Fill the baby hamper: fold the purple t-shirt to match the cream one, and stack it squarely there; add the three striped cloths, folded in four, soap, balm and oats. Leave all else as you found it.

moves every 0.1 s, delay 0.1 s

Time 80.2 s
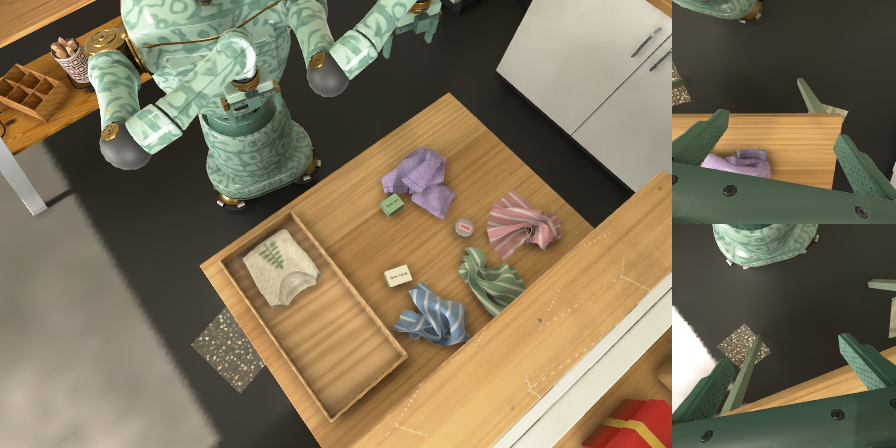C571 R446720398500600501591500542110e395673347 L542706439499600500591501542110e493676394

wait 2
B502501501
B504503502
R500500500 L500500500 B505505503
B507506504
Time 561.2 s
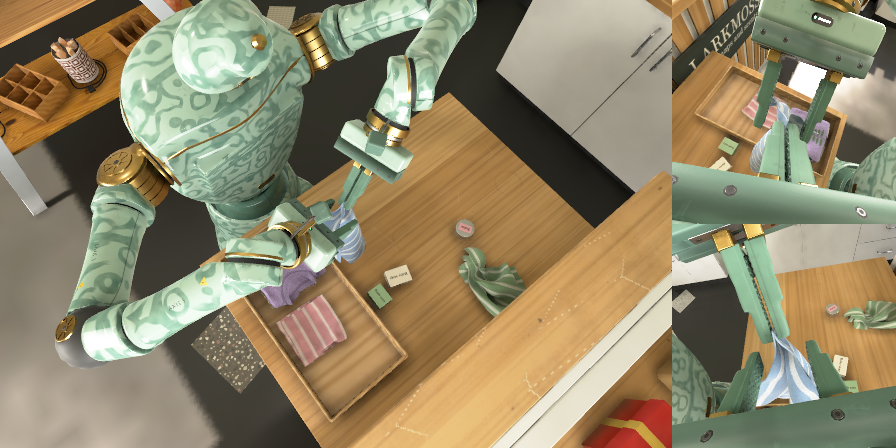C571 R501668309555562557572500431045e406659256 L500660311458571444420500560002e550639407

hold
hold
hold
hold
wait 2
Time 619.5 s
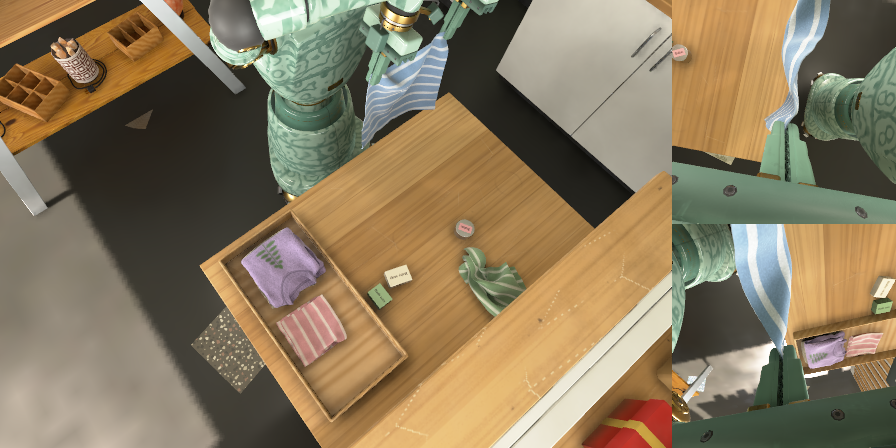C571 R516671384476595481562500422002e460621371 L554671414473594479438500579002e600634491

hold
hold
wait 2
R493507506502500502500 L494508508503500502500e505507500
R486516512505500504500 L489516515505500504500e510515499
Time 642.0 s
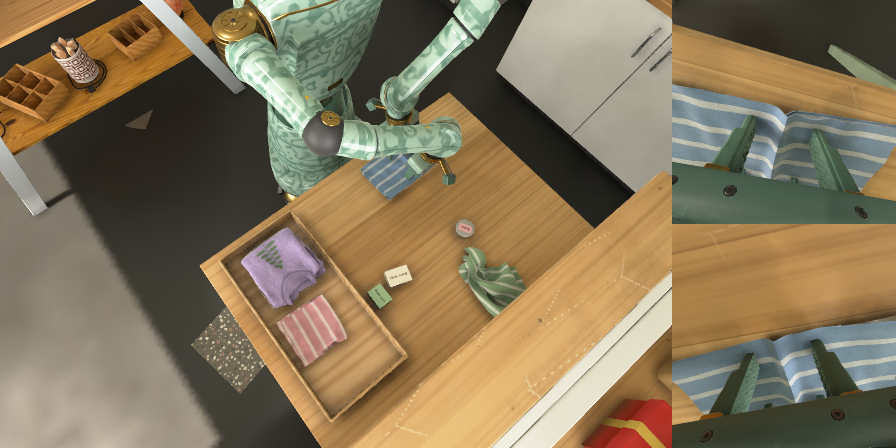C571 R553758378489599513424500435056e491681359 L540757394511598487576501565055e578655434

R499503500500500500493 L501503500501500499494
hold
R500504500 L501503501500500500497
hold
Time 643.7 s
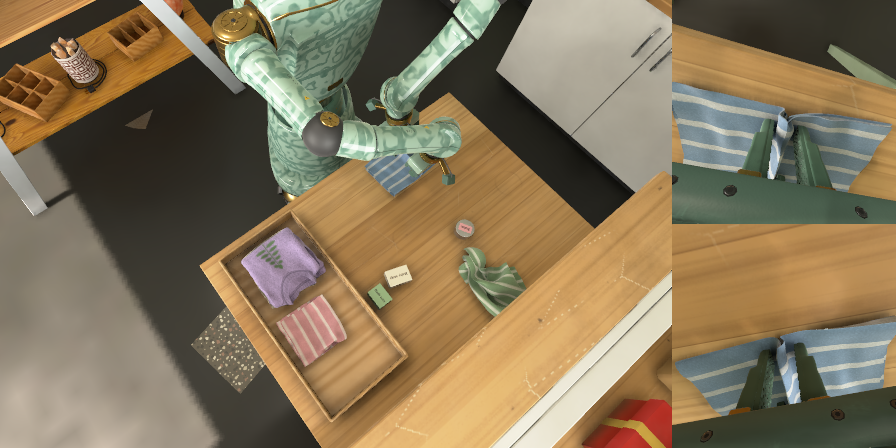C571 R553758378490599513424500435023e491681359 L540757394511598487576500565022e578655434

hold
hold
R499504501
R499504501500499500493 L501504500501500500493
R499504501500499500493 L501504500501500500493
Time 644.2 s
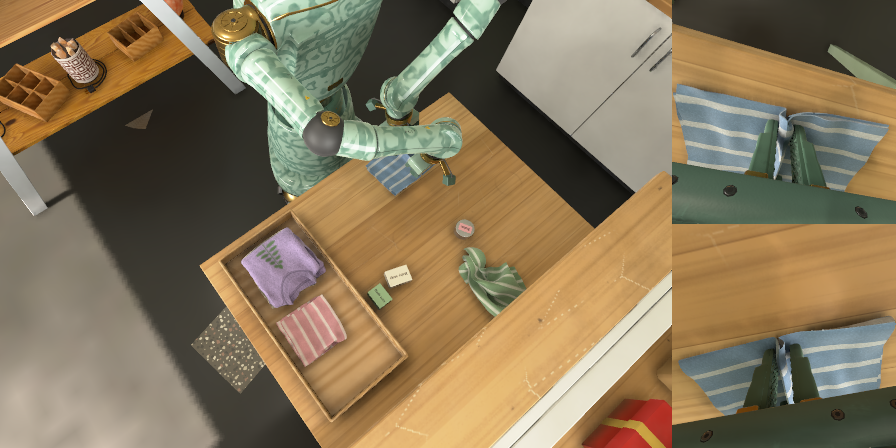C571 R553758378489599513424500435014e491681359 L540757394511598486576500565015e578655434

R499504500500500500500 L501503501
hold
hold
hold
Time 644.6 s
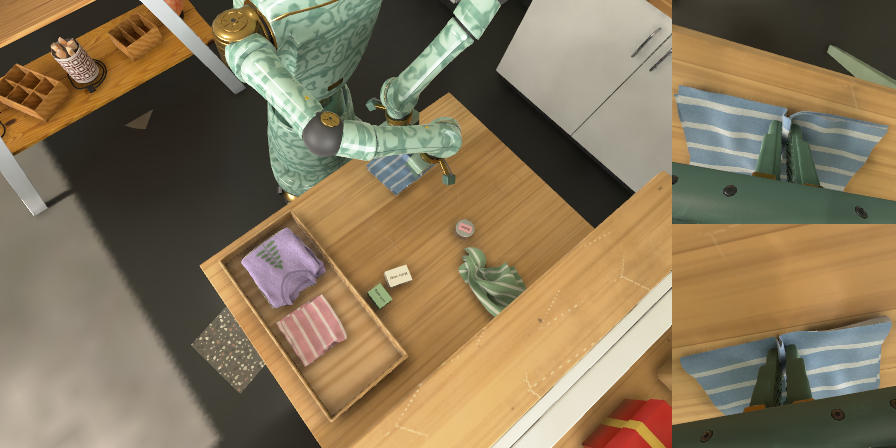C571 R553758379490599513424501435006e491681359 L540757394511599487576500565007e578655434

hold
hold
hold
L501504500
hold
L501503501
hold
hold
hold
hold
hold
L501504500
hold
L501503500
R499505500
hold
R499504500
hold
hold
hold
hold
hold
hold
hold
hold
R499505500
hold
R499504500
hold
hold
hold
hold
hold
hold
hold
hold
R499505500
hold
R499504500
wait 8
R499505500
hold
hold
R499504500
L501503500500499499500
hold
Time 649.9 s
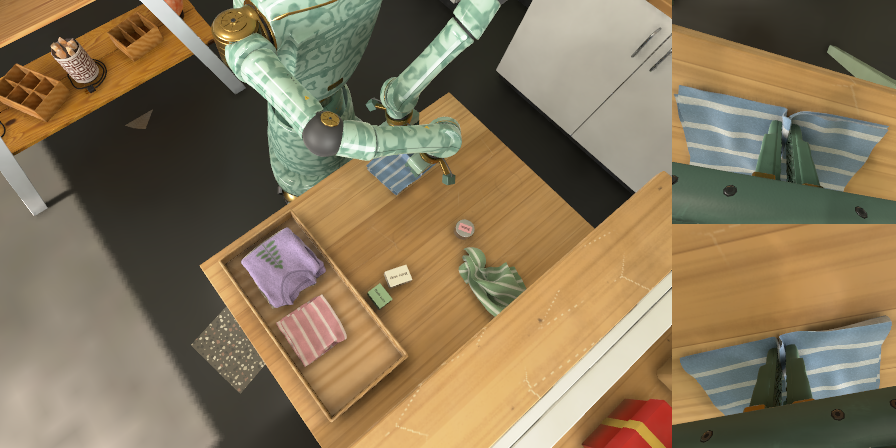C571 R553758379490599513424501435006e491681359 L540757394511599487576500565007e578655434

R499503500500500501500
hold
L501502501
R499502500501500501500
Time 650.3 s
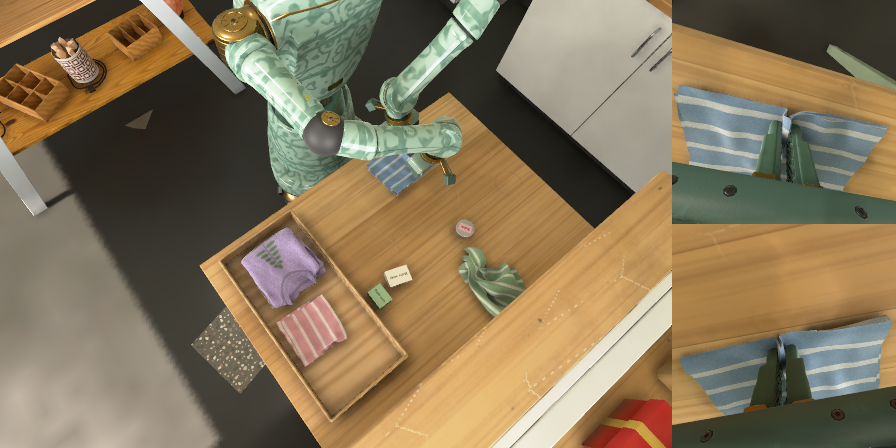C571 R554758379489599513424500435006e491681359 L540757394511598487576500565007e578655433

hold
hold
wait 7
R500500500 L500500500500500500500
hold
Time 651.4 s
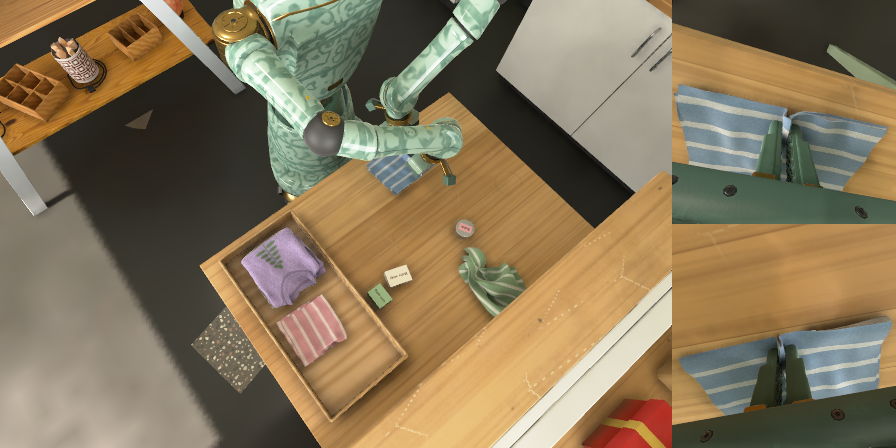C571 R553758379488598514424500435006e492681359 L540757394512598487576500565007e578655433

L500500500500500500495
hold
R500500500500500500506 L500500500500500500507
L500501501
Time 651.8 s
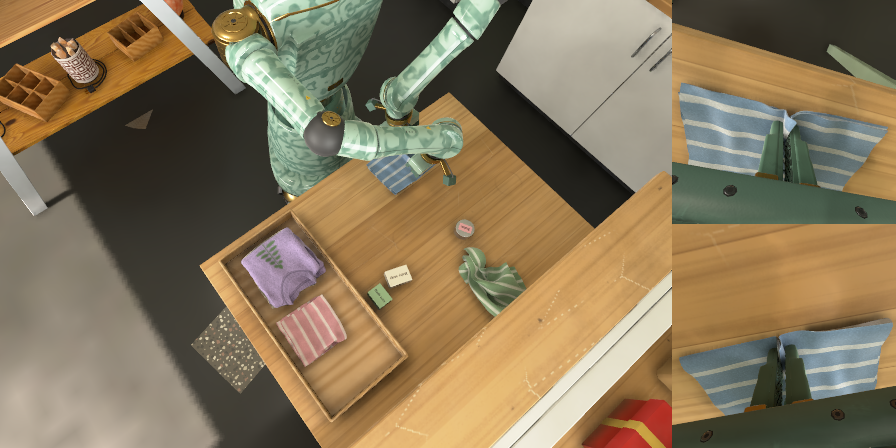C571 R554758378488598514424500435005e492681360 L540757394511598487576500565004e578654434

R499501501
R499502501 L500501501500499499500
hold
hold
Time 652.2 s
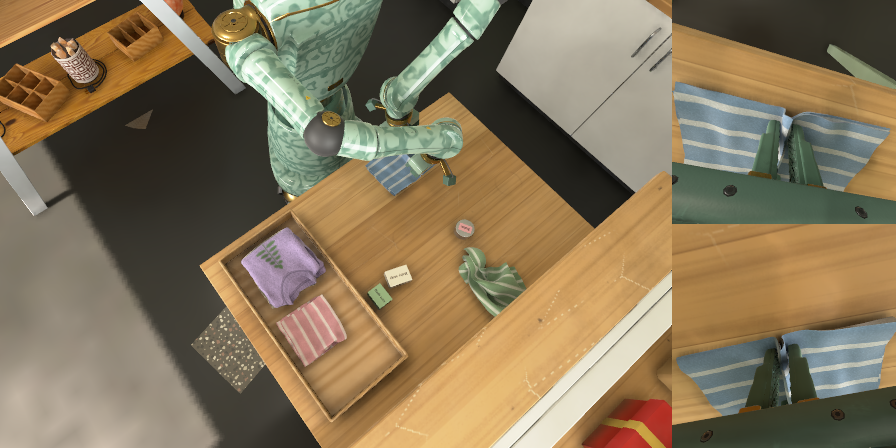C571 R553758378488598514424500435011e492681360 L540757394512598487575500566011e578654433

R499502500500499500494 L500501500500500500494
R499502500500499500494 L500501500500500500494
hold
hold
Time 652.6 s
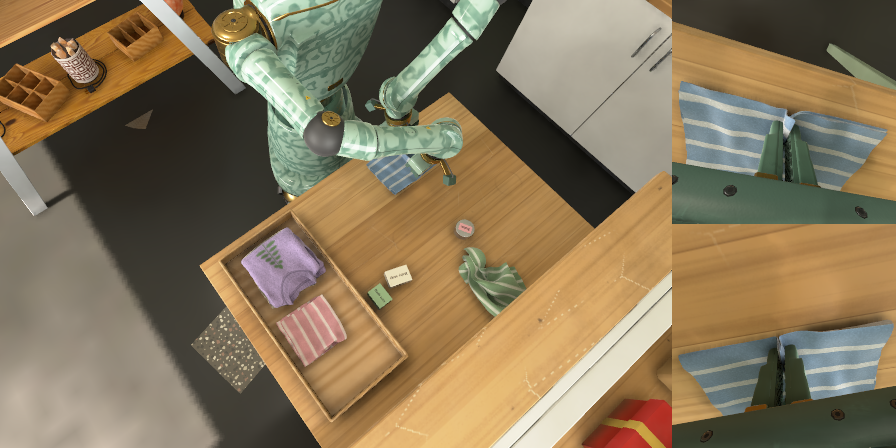C571 R553758378488598514425500434005e492681359 L540757394512598487575500566005e577654433

hold
R499501500500500500490 L500501500500500500490
hold
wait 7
R500498500 L500498501
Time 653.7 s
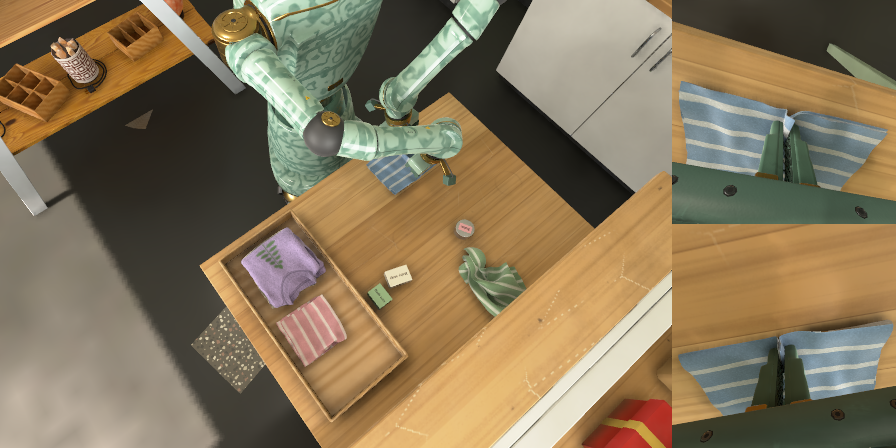C571 R553758378489598514425500434004e491681359 L540757394512598487575500566004e577654433

R500494500 L500494501
R500489501499500500500 L500489500
R499485501 L500485500500500501500
R499483500 L499483501
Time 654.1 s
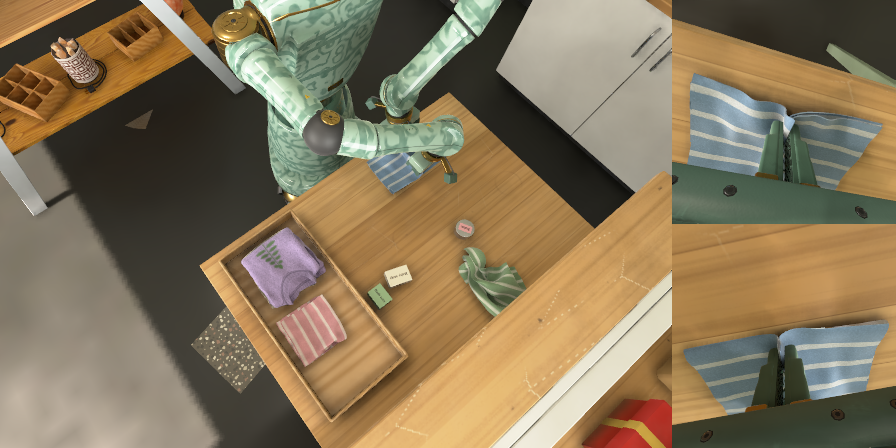C571 R553755378489599513425500434004e491680359 L540754394512598487575500566004e578653434

R500481500 L500481500
R500478500 L500478499
R500476500500500501500 L500476500
R500474500 L500474500
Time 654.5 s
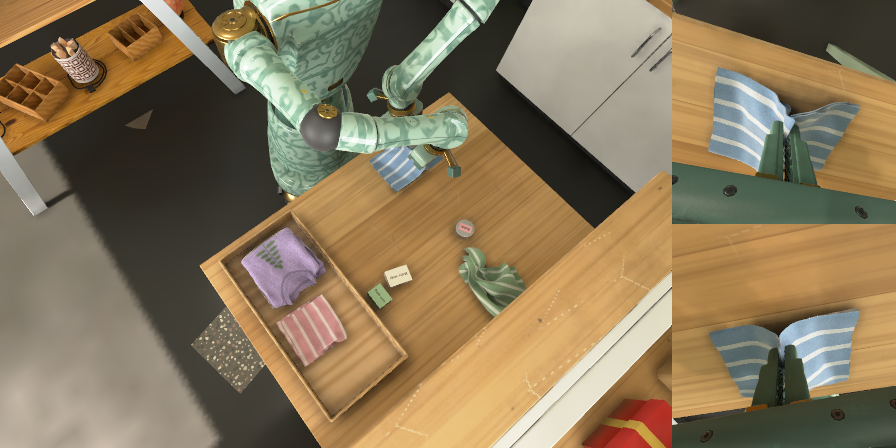C571 R553746378488599513425500434004e490674359 L540745394511598487575500566004e579648437

R500473500 L500473499
R500472499 L500473499
R500472499 L500472499
R501471499 L501471498
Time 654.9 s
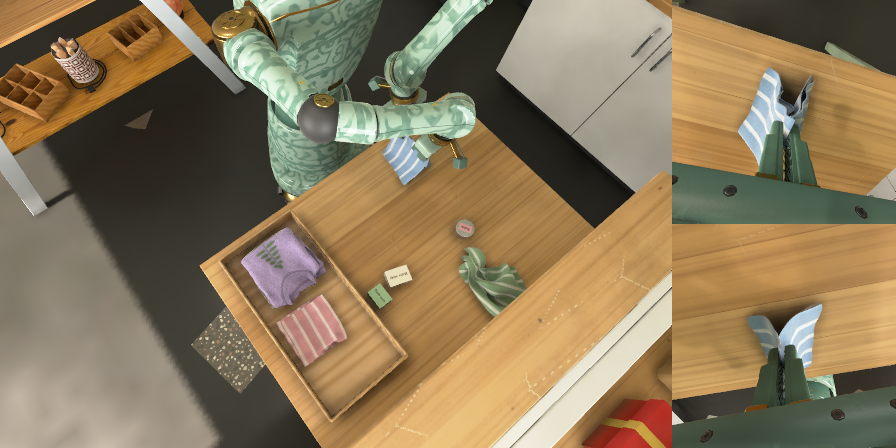C571 R554735378488598513425499434004e490668359 L540734393511598487575500566004e579641442

R502470498 L501470498
R503469498 L502469497
R503469498 L503469496
R502473497 L502473497
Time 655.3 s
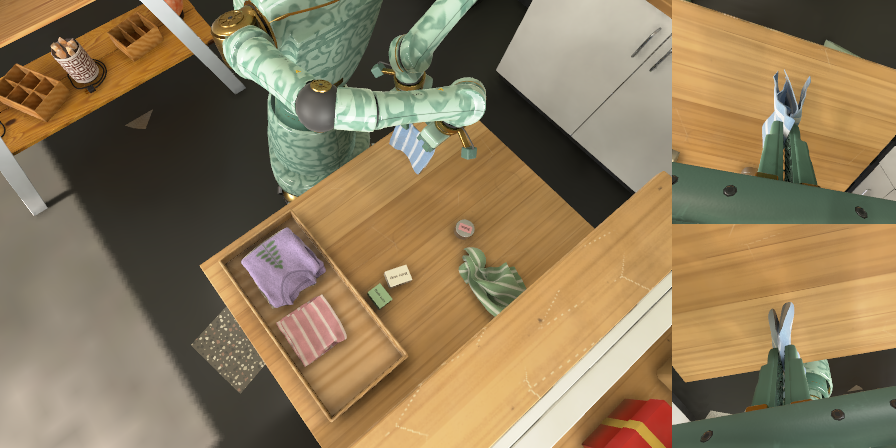C571 R555722377488598513425499434004e490660361 L541721392511598487575500566004e580635447

R501480497 L501479498
R501489499 L501489499
hold
L500500500
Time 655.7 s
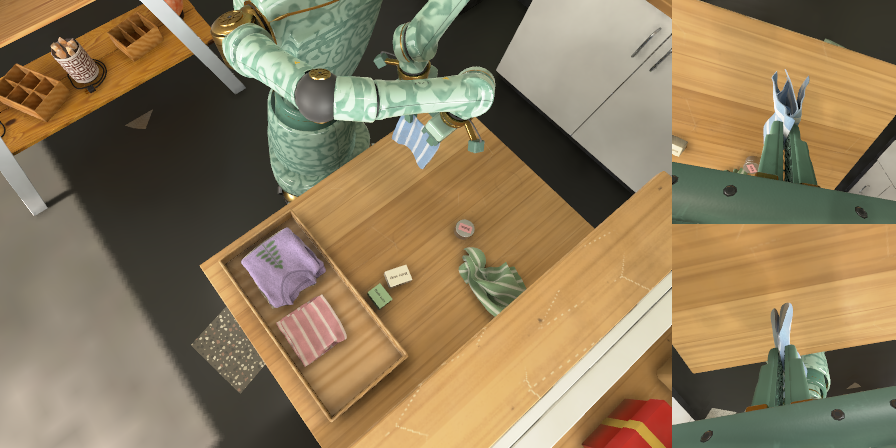C571 R555715376488598513425499434004e490655363 L542714391511599487575500566004e579632450

hold
hold
hold
hold
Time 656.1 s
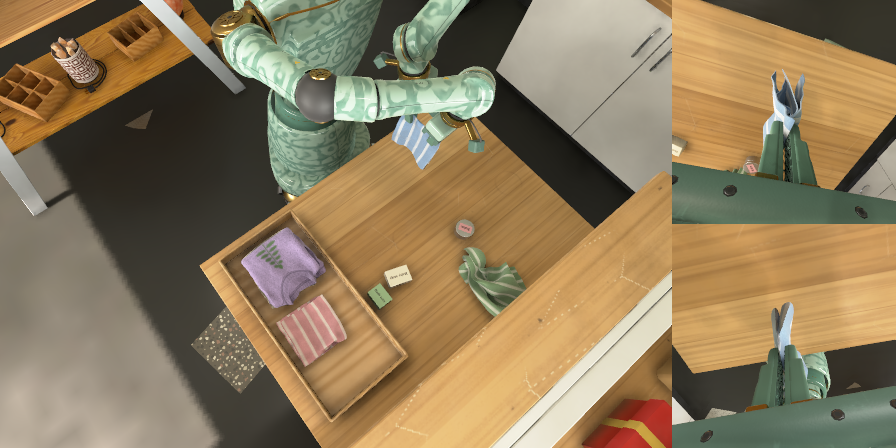C571 R556715376488598513425499434004e490655363 L542714391511599487575500566004e579632450

hold
hold
hold
hold
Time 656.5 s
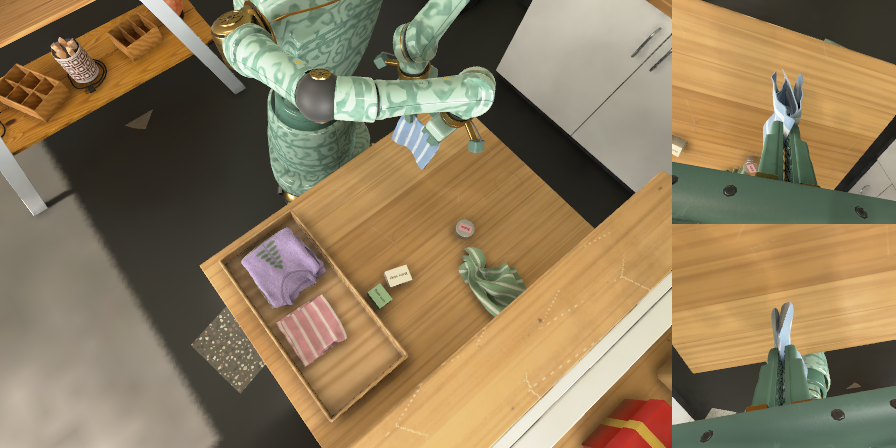C571 R556715376488598513425499434004e490655363 L542714391511599487575500566004e579632450

hold
hold
hold
B501497500
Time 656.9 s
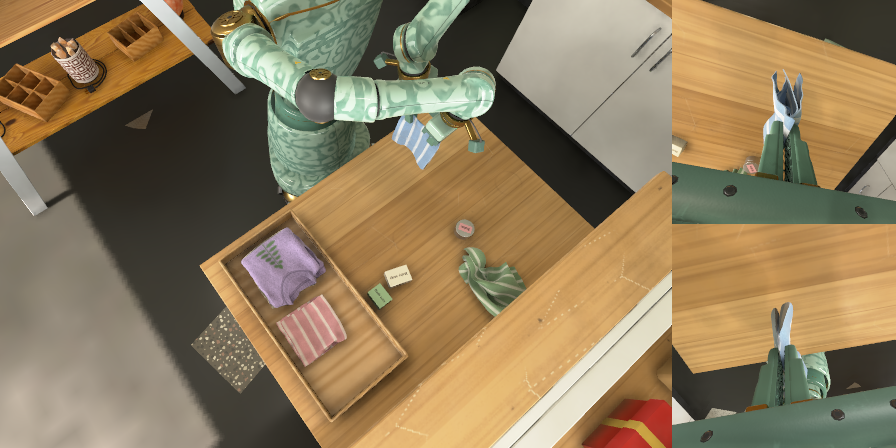C571 R556715376488598513425499434004e490655363 L542714391511599487575500566004e579632450

B503491502
B506482504
B508472505
B511463506
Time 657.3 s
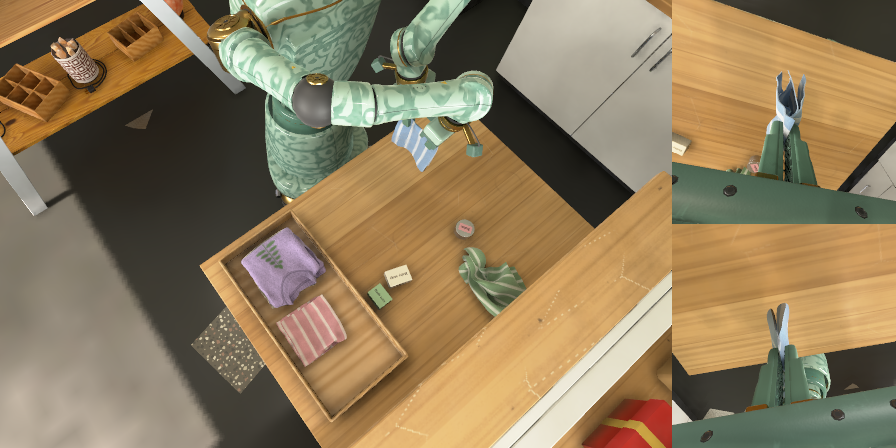C571 R552715371487598513425499434004e487655357 L538714386511599487575500566004e575632445

B514456508
B516449510
B518443510
L499499500 B519439511
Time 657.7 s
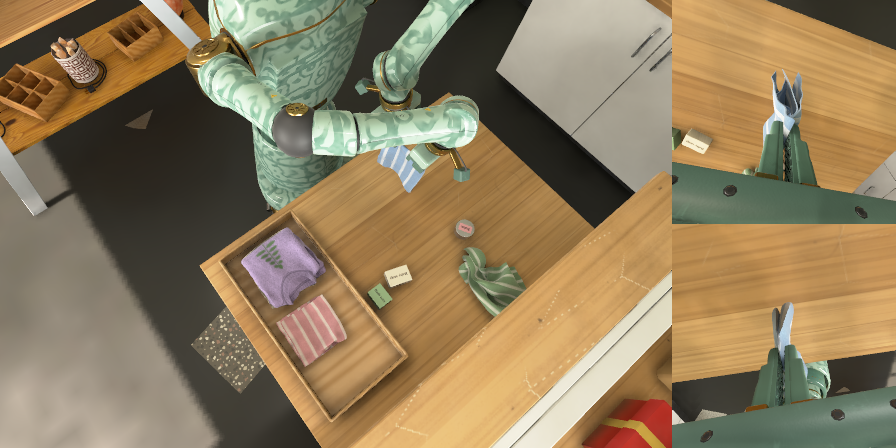C571 R544715357487598512427499432004e480655344 L530714372512599487573500568004e567632434

B520436512
B521434512
B521434512
B520436511
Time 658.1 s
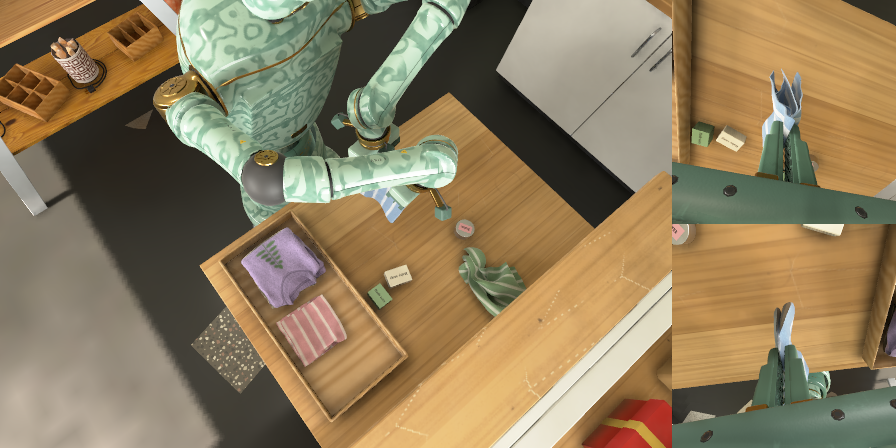C571 R532715335487598512429499429004e469655321 L518714350512599488571500571004e553632413

B519438511
B518443510
B516448509
B514455508
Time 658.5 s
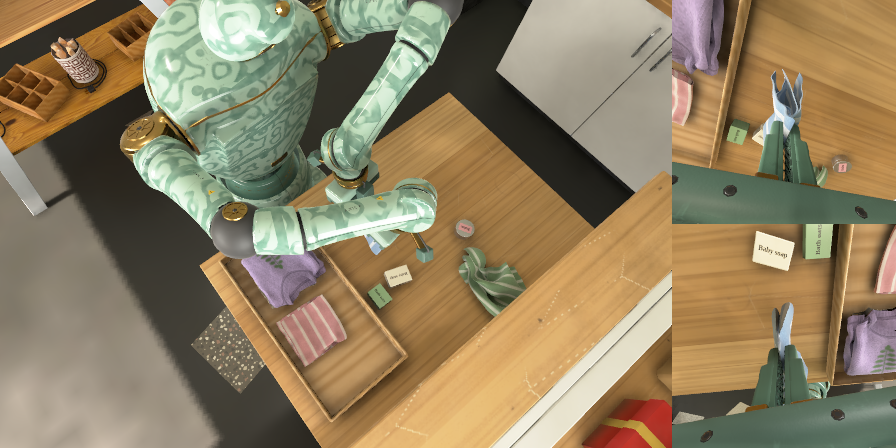C571 R522715315487598512431499427004e459655298 L507714329513599488569500573004e540632393

B512462507
B509471506
B506480504
B503490502
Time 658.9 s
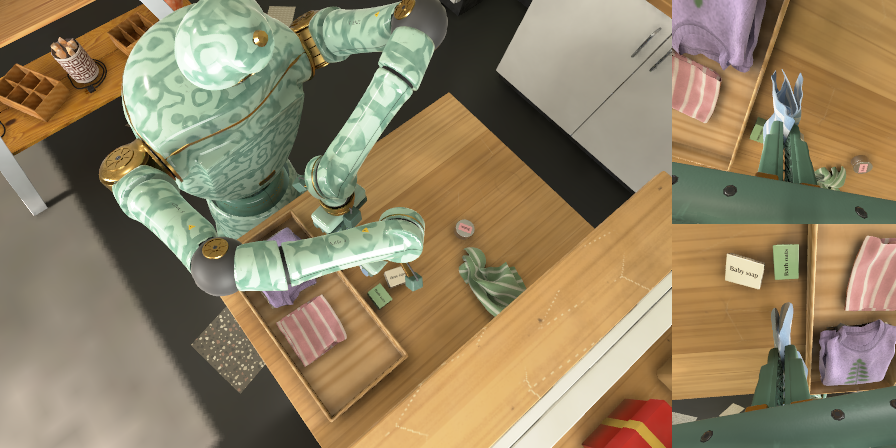C571 R516715303486598512433499426004e453655283 L501714317513599489567500574004e532632380

hold
hold
hold
hold
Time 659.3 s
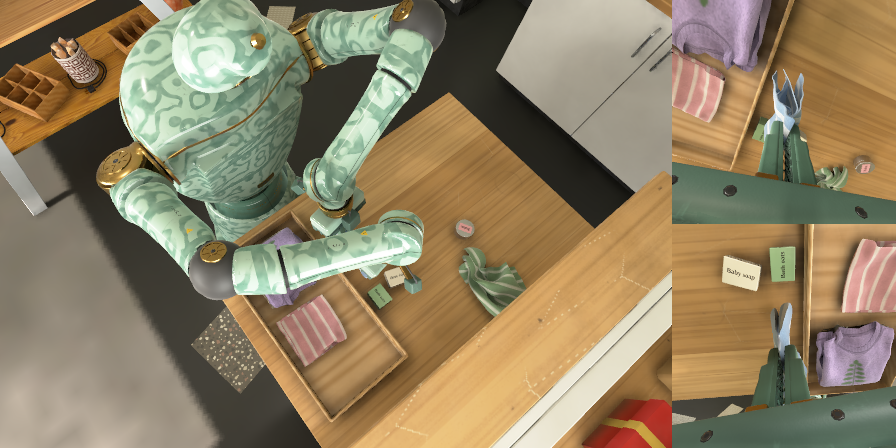C571 R516715302486598511433499426004e452655281 L501714316513599488567500574004e531632379

hold
hold
hold
hold
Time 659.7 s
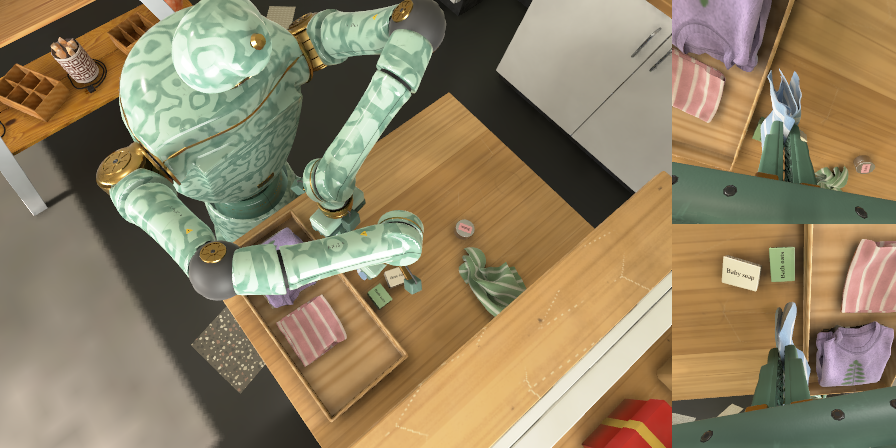C571 R516715302486598511433499426004e452655281 L501714316513599488567500574004e531632379

hold
R494499490498502502500 L495499490498502502500
R489498478496504504500 L491498479496504504500
R485498468496504504500 L488498470495504504500
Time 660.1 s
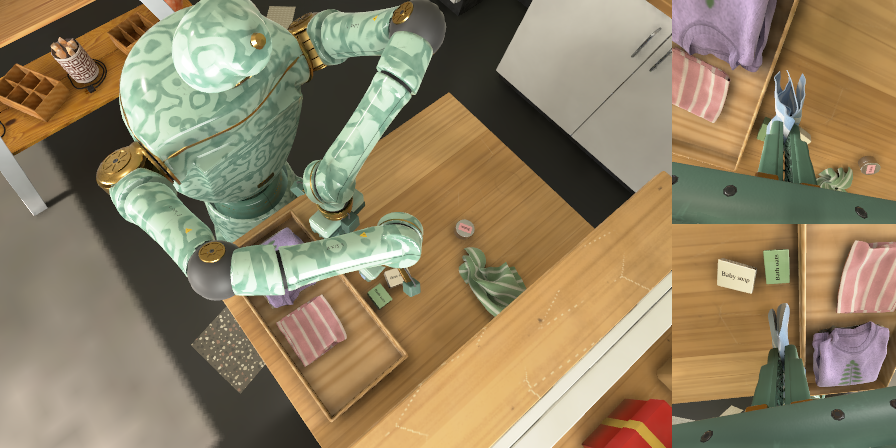C571 R515714299485598510432497427004e452655281 L499713313511599487568503573004e531632378

R483498462496504504500 L486498465495504504500
R480497458495504505500 L483498461495505505500
R478497455495505505500 L482497458495505505500
R476497456495505505500 L480497458495505505500
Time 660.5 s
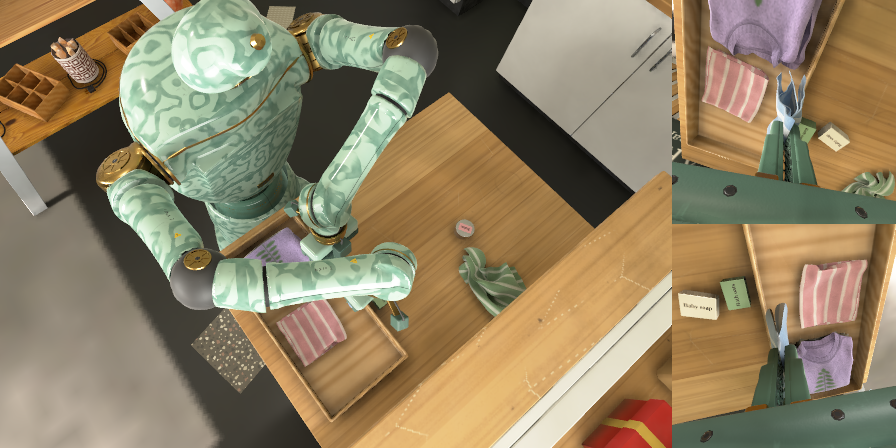C571 R507714282479598505428488432004e447653277 L493713297503598480573512568004e528638370

R474497457495504505500 L478498459494505505500
R474498462495504505500 L476498464494504504500
R473498468495504505500 L474498469494504505500
R471498473494503507500 L472498473493503507500
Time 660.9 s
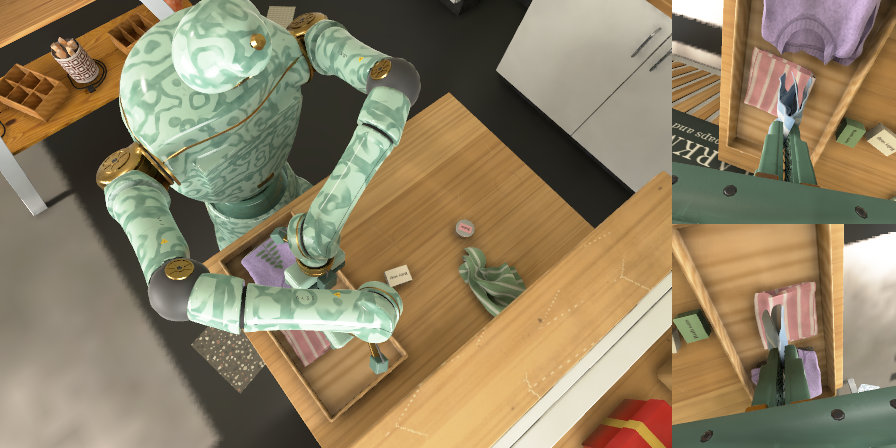C571 R496713265472596500424478438004e441651273 L484712281494596474576521562004e522644360

R470499477493501509500 L471499476492501508500
R470500478492500510500 L470500477492500509500
R470500478492500509500 L470501477492500510500
R471501479493500509500 L470501477492500510500
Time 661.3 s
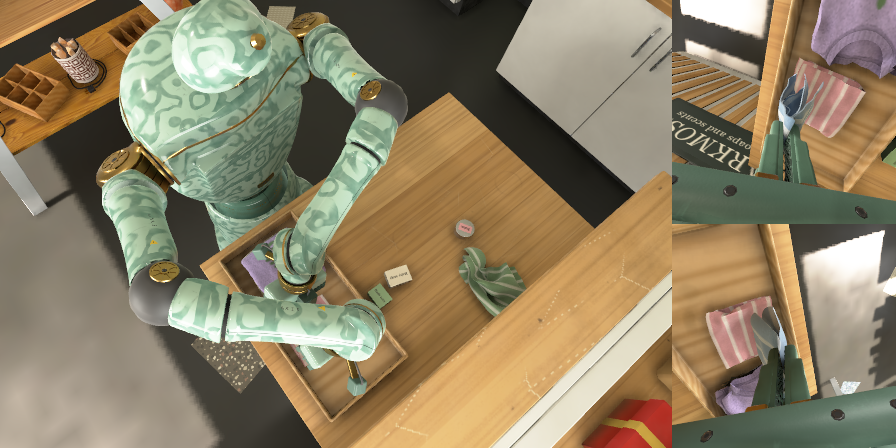C571 R484713254461592491427463442004e435648271 L471712271483592465573536558004e517651354

R473501479493500510500e493501496 L471501478491500509500
R475502481493500510500e495503496 L473501480491500509500
R476503482492500510500e495502497 L475502481492500509500
R477503483493500509500e496505495 L476503482493500509500
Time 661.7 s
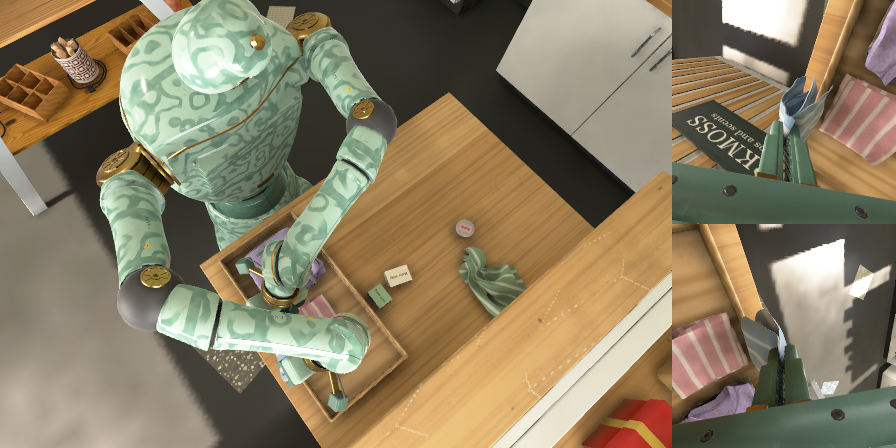C571 R472714245449584482433448447004e432648269 L460713261471584455567552553004e513658349

R478505484494500508500e494505495 L477505484493500509500
R481508486494500507500 L481508486493501508500
R486510490494500507500e500510496 L486510490493501507500e499512498
R492516495496500505500e502516494 L492517495495500505500e500515497
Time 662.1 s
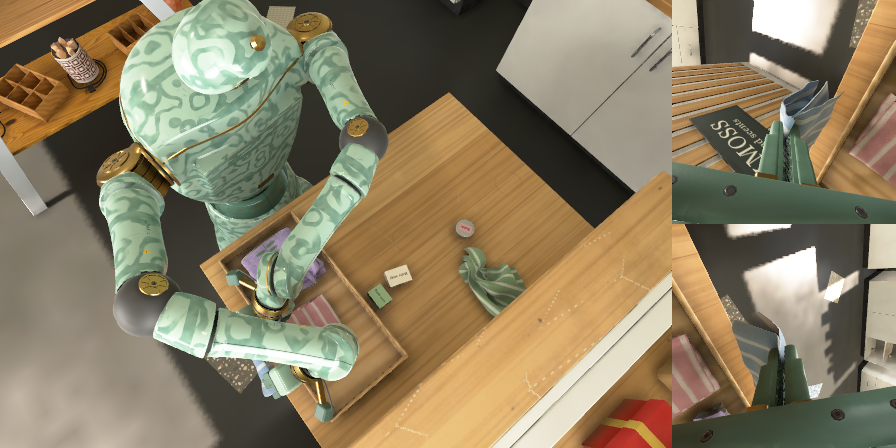C571 R464717238440576475439436453004e430649267 L451716255461576448560564547004e510666346

R497523498498500503500 L496523498
R499525499 L498525499
R499522500499499501500 L499522500499500501500
R499512501 L499513501
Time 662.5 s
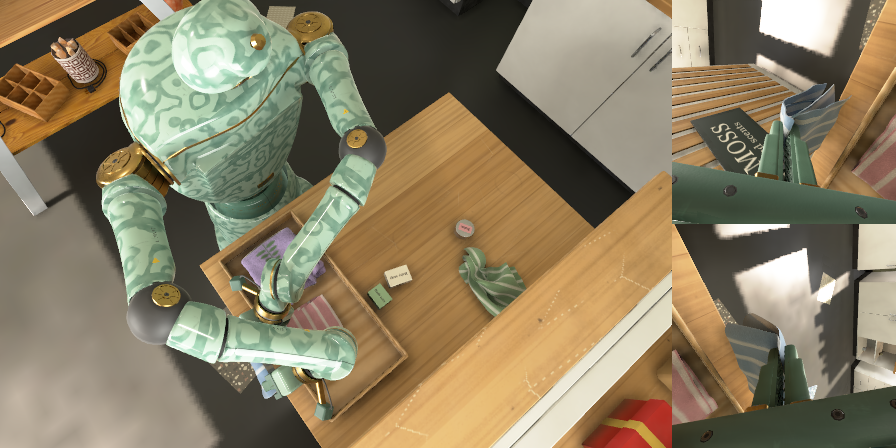C571 R462727237436572473442432455004e431657265 L449726253459573445558567545004e510672345

R500504501
hold
hold
hold
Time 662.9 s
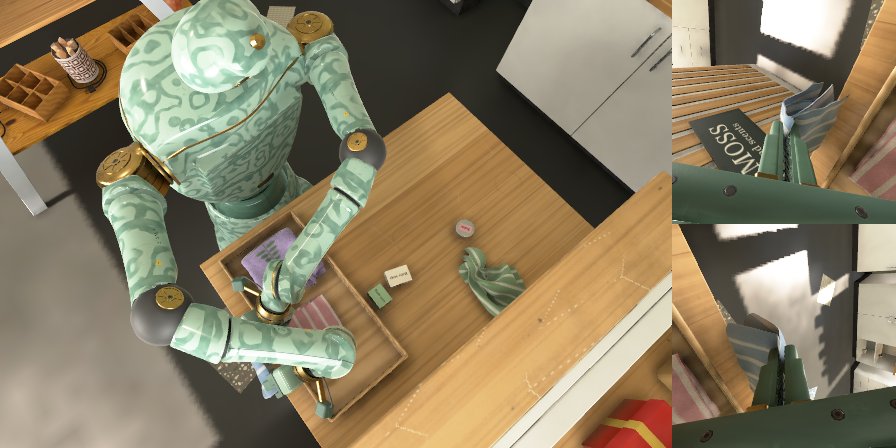C571 R462729237437572472443432454004e432659265 L449728253458572445558568545004e510675345

hold
R504502505 L505502505
R510505509500501499500 L510506509501500500500
R515508512 L514509512
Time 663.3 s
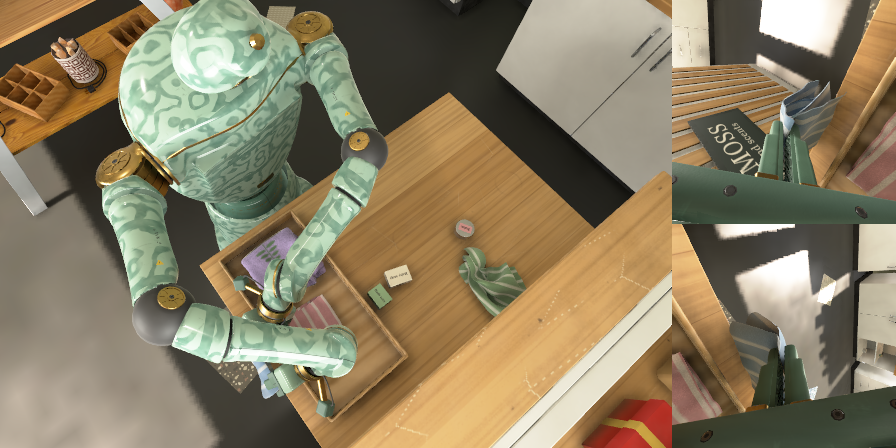C571 R464730239437572472442432455004e434660265 L452729255458572445558568545004e513675346

R516510513 L516510513
R517511514500500499500 L517510514501500499500
R517509514 L517510515
R517509514501500499500 L517509515
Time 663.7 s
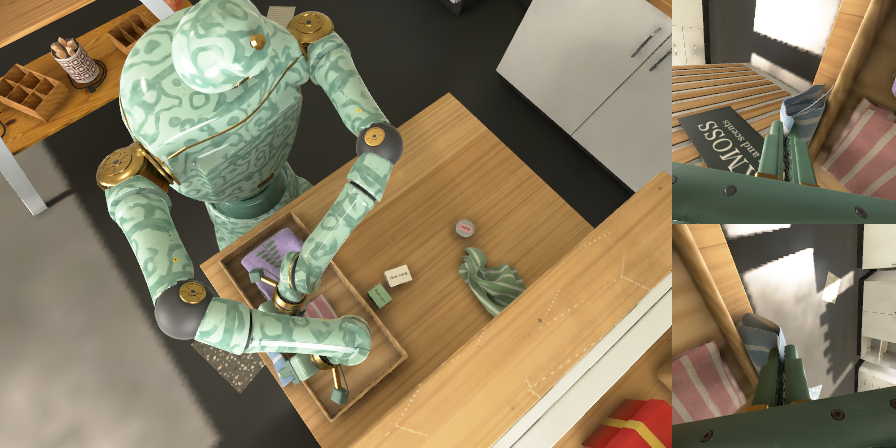C571 R471734244437573473441433455004e439663267 L458733260459573446558567546004e518675349

R517508513501500499500 L517508514501500499500
R517508514501500499500 L517508514
R517507514 L516507515501501499500
R517507513501500499500 L516507515
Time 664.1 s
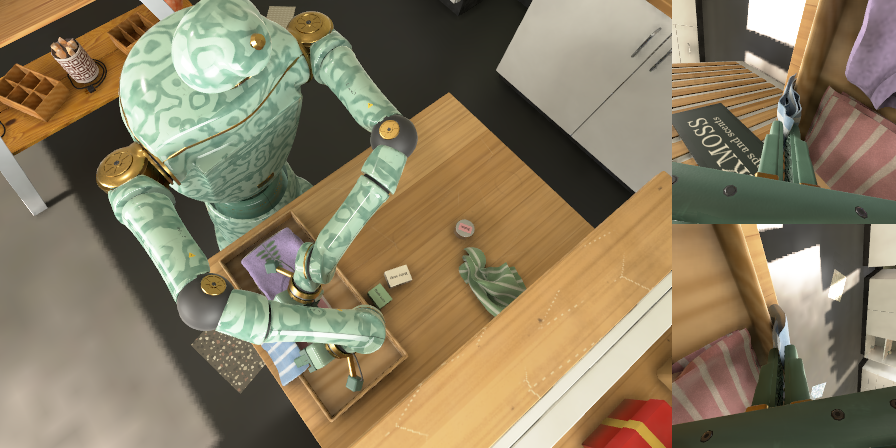C571 R478738250438574474441434454004e445667271 L465737266460574446559566547004e525674353

R516506512 L515507513501500499500
R512505510500500498500 L512506510
R509504508 L509503508501500499500
L505501505
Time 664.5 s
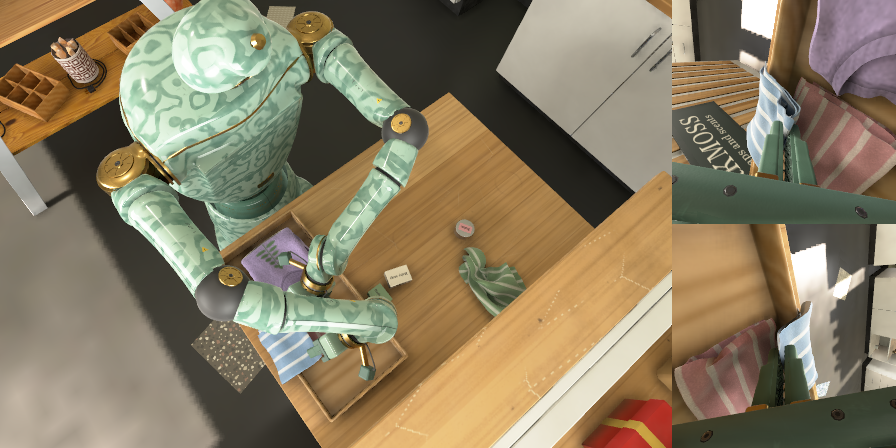C571 R484741254439575475439435454004e451670275 L471740271461575447560565547004e531674357

R501500502 L501500502
hold
R500499500501500500500
R500499500
